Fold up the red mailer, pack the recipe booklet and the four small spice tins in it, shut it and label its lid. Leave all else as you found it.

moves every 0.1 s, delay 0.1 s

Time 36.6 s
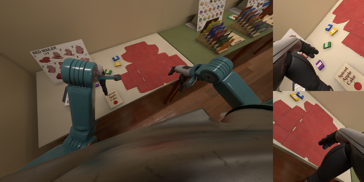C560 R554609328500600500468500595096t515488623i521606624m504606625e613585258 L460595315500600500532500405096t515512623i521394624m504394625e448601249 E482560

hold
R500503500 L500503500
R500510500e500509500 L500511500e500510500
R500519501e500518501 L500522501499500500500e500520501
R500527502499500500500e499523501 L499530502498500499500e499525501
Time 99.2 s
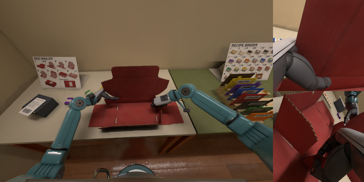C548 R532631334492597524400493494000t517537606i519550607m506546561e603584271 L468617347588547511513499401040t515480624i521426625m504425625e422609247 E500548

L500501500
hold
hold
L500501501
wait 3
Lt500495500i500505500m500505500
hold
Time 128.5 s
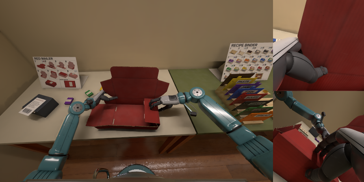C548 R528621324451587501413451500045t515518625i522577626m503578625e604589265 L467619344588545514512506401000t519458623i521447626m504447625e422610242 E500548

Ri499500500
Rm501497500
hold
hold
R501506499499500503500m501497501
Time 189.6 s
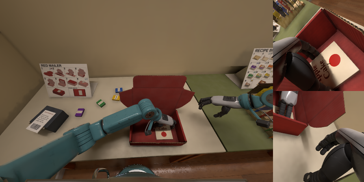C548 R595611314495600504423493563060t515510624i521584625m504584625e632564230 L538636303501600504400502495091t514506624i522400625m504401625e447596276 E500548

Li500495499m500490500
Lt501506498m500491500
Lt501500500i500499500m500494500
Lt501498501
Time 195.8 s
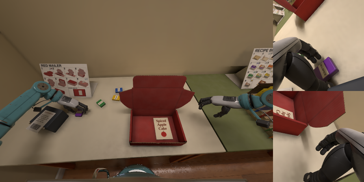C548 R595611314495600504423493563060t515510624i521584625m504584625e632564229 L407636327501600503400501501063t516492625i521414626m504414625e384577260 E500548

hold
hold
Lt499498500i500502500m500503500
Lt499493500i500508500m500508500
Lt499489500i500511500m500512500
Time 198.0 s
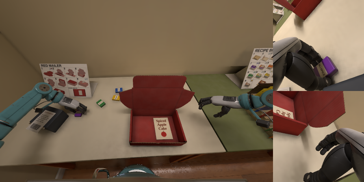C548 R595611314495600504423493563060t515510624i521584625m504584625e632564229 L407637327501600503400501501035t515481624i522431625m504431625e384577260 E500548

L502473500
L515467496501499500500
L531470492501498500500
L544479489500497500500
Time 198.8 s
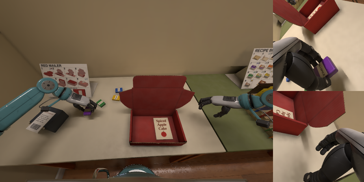C548 R595611314495600504423493563060t515510624i521584625m504584625e632564230 L436620320500600505400500494035t515481624i522431625m504431625e380575256 E500548

L554491486501497499500
L554492486501497499500
L555492487501496499500
L555492488500496499500
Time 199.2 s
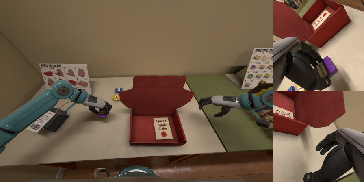C548 R595611314495600504423493563060t515510624i521584625m504584625e632563229 L459616314500600507401501489035t515481624i522431625m504431625e386581261 E500548

L555493490500497499500t503483496i499511497
L556494492500497499500
L556494493501497500500
L556495495500497500500
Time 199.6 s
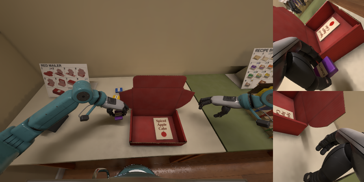C548 R595611314495600504423494563060t515510624i521584625m504584625e632563229 L482614311500600507401501484035t516481624i521431625m504431625e401587270 E500548

L556496496
L556497498499498499500
L557498500499498499500t500483497
L557498501499498500500
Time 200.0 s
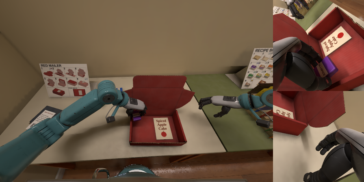C548 R595611314495600504423494563060t515510624i521584625m504584625e632563229 L506612310500600505402501481035t516481624i521431625m504431625e421591279 E500548

L556498501499498500500
L556499502500498500500
L554501502500498499500
L544512501500498499500
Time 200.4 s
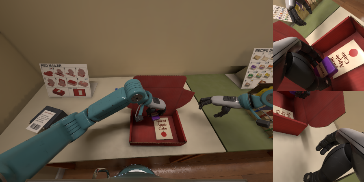C548 R595611314495600504423494563060t515510624i521584625m504584625e632563229 L530612311500600504402500478035t515481624i521431625m504431625e443589284 E500548

L530522501
L514518501e509501497
L504508501e500499500
hold
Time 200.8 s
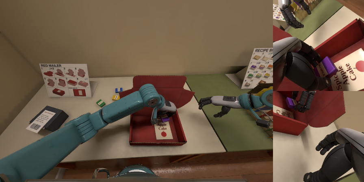C548 R595611314495600504423493563060t515510624i521584625m504584625e632564230 L538618311500600504403501477035t515481624i521431625m504431625e449589283 E500548

hold
hold
hold
L500514500
L500527500
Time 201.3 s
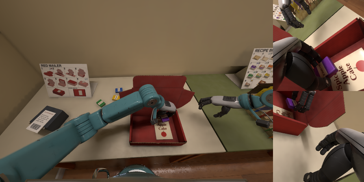C548 R595611314495600504423493563060t515510624i521584625m504584625e632564230 L538620311500600504403501477035t515481624i521431625m504431625e448590283 E500548

L499531500
L499528500
L500521500
L500515500
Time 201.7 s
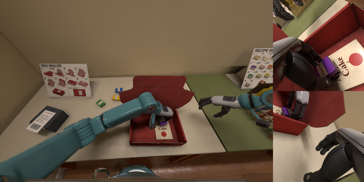C548 R595611314495600504423493563060t515510624i521584625m504584625e632564230 L538632311500600504403501477035t515481624i521431625m504431625e448593279 E500548

L500507500
hold
hold
Lt500487498i499508498m501504499
Lt500496500i500503500m500501500
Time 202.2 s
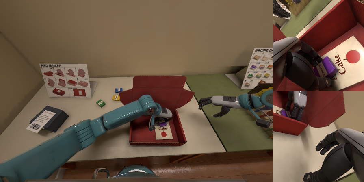C548 R595611314495600504423493563060t515510624i521584625m504584625e632564230 L538634311500600504403501477035t515481624i521431625m504431625e448594279 E500548

Lt500501500i500499500m500499500
Lt500501500i500499500
Lt500501500i500498500m500498500
Lt500502500i500498500m500497500
Lt500505500i500493500m500493500
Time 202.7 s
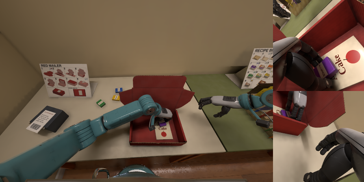C548 R595611314495600504423493563060t515510624i521584625m504584625e632564230 L538634311500600504403501477040t515483625i521429626m504429625e448594279 E500548

Lt500509500i500488500m500488500
Lt500509500i500487500m500487500
Lt500505500
Lm500496500
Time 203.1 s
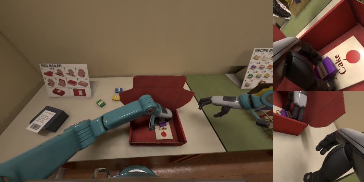C548 R595611314495600504423493563060t515510624i521584625m504584625e632564230 L538634311500600504403501477061t515492625i521416626m504416625e448594279 E500548

hold
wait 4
L500498500
L500488500
L500474500
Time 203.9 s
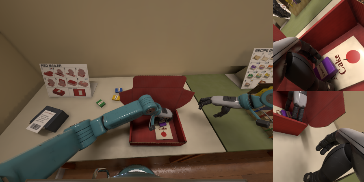C548 R595611314495600504423493563060t515510624i521584625m504584625e632564230 L538633311500600504403501477064t515493625i521414626m504414625e448593279 E500548

L500460500
L496453500500499500500
L479462499500497499500
L461478496501495497500
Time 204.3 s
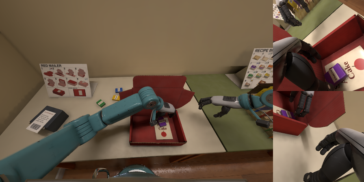C548 R595611314495600504423493563060t515510624i521584625m504584625e631564229 L536616311501600505403502476064t515493625i521414626m504414625e445590283 E500548

L448492495502494496500
L444499495502494496500
L443502495502494496500
L443502495502494496500
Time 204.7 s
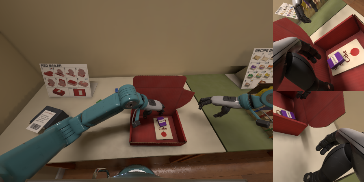C548 R595611314495600504423493563060t515510624i521584625m504584625e632564229 L515613309506600508406508468064t515493625i521414626m504414625e423594276 E500548

L443502495502493496500
L443501496502493496500
L444502498502493496500
L444503501502493496500
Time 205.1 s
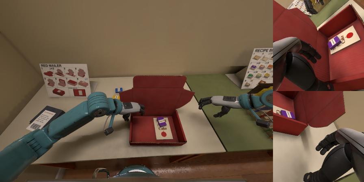C548 R595611314495600504423493563060t515510624i521584625m504584625e632564229 L491613307512599512410516459064t515493625i521414626m504414625e399592262 E500548

L445504508502493497500
L447505515502492497500
L450506522499490500500
L454507529496489504500
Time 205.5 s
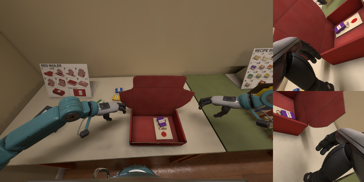C548 R595611314495600504423493563060t515510624i521584625m504584625e632564230 L469615312515598516416521450064t515493625i521414626m504414625e382582250 E500548

L459508536495488505500
L463509540494488505500
L465509542494488505500
L467510544495488505500
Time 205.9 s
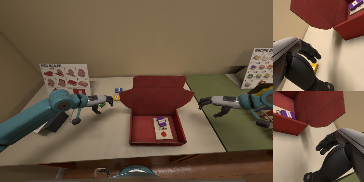C548 R595611314495600504423493563060t515510624i521584625m504584625e632564230 L451618327506599510425511435064t515493625i521414626m504414625e382579255 E500548

L467510544495488505500
L470509541496490505500
L481505526497494503500
L493502509499497502500
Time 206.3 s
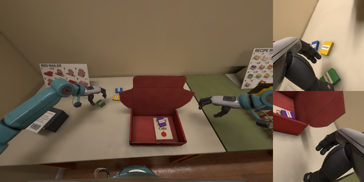C548 R595611314495600504423493563060t515510624i521584625m504584625e632564229 L438622344499600503435502424064t515493625i521414626m504414625e387579263 E500548

hold
hold
hold
L500514501
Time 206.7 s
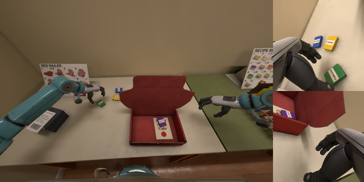C548 R595611314495600504423493563060t515510624i521584625m504584625e632564230 L437622344498600503437501423064t515493625i521414626m504414625e387579263 E500548

L499527501
L499529500
L500523500
L500518500
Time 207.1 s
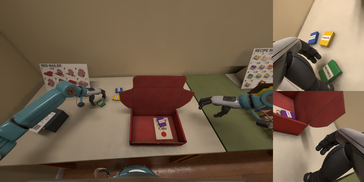C548 R595611314495600504423493563060t515510624i521584625m504584625e632564229 L437632345498600503437501423064t515493625i521414626m504414625e389582262 E500548

L500515500
L500509501
hold
hold
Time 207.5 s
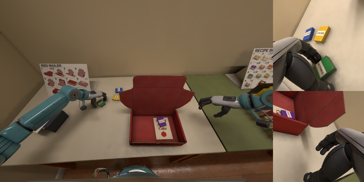C548 R595611314495600504423493563060t515510624i521584625m504584625e632564230 L437637345498600503437501423064t515493625i521414626m504414625e390584262 E500548

hold
Lt501495500i500505500m500506500
Lt500489500i500511500m500511500
Lt500489500i500511500m500512500
Lt500490500i500512500m500512500
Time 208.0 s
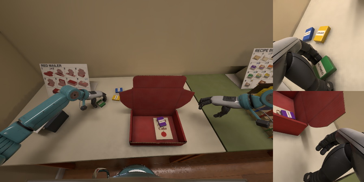C548 R595611314495600504423493563060t515510624i521584625m504584625e632564230 L437637345498600503437501423047t515485625i521423626m504424625e390584262 E500548

Lt500490500i500513500m500512500
Lt500490500i500512500m500511500
Lt500498499i500502499m500500499
Lt501491498i500504498m500500498
Lt501485496i499507497m500502497
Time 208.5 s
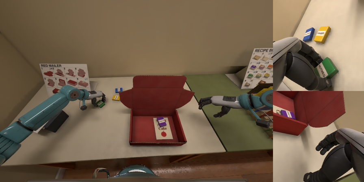C548 R595611314495600504423493563060t515510624i521584625m504584625e632564230 L437637345498600503437501423037t515483625i521431626m504431626e390584262 E500548

Lt502483497i499509498m500505499
Lt502483497i499512498m500507499
Li500512497
Lt501484497
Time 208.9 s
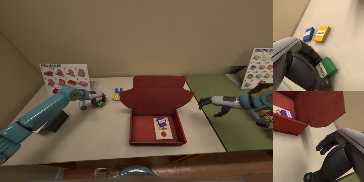C548 R595611314495600504423493563060t515510624i521584625m504584625e632564230 L437637345498600503437501423035t515481624i521431626m504431625e390584262 E500548

hold
hold
hold
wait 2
L500493500
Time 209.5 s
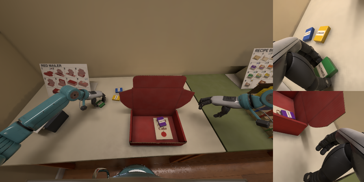C548 R595611314495600504423493563060t515510624i521584625m504584625e632564230 L437637345498600503437501423035t515481624i521431625m504431625e390584262 E500548

L500479500
L505468494500502500500
L513465482501503500500
L522471469501505500500
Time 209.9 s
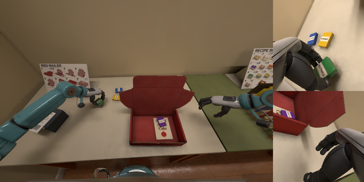C548 R595611314495600504423493563060t515510624i521584625m504584625e632564229 L439626341498600504435501424035t515481624i521432625m504431625e387580261 E500548

L528479461500506500500
L532485458500507499500
L533488457500507499500
L536489459501507500500
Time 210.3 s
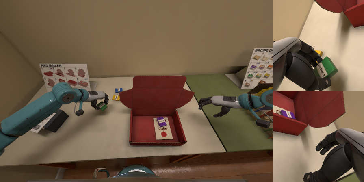C548 R595611314495600504423493563060t515510624i521584625m504584625e632564230 L452618325498600505428502430035t515481624i521432625m504431625e384580256 E500548

L540490462501507500500
L544491467500509500500
L547493471499512500500
L550494477499513500500
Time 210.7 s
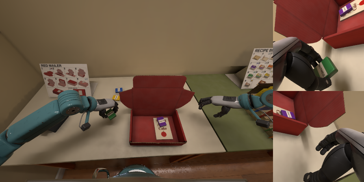C548 R595611314495600504423493563060t515510624i521584625m504584625e632564230 L470615310499600506420503441035t515481624i521432625m504431625e390585260 E500548

L553496482499513500500
L555497485499513500500
L555498488499513500500
L554498489499513500500
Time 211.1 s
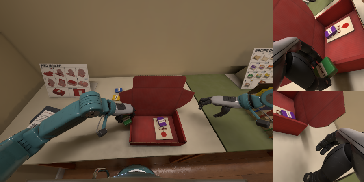C548 R595611314495600504423494563060t515510624i521584625m504584625e632564230 L493613304499600505410502457035t515481624i521432625m504431625e408592271 E500548

L554498489500513500500
L555498489500513500500
L555498489499513499500
L555498488499513499500
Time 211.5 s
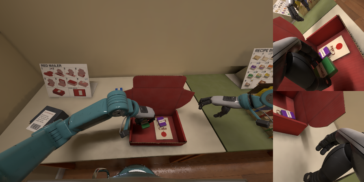C548 R595611314495600504423494563060t515510624i521584625m504584625e632564230 L516613299500600504403501475035t515481624i521432625m504431625e428593279 E500548

L554498488500513500500
L548505490500511500500
L535518493500508499500
L520521496500505499500t500483497m501506498
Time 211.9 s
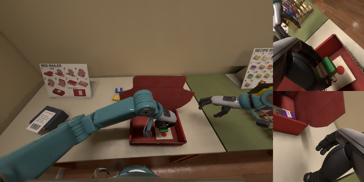C548 R595611314495600504423493563060t515510624i521584625m504584625e631564230 L536615295500600504400500491035t515481624i521432625m504431625e445591282 E500548

L508512498
hold
hold
hold
hold
